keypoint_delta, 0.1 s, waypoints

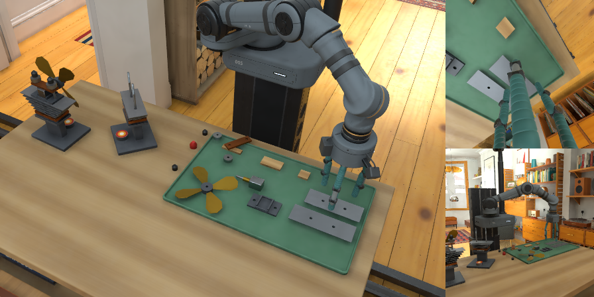R 316 857 788, -1 100 2, 45 -1 89, 78. Base. Camera 899, 2 67 74, 100 -3 0

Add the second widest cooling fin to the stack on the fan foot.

R498505500502499498503500498 B500500500
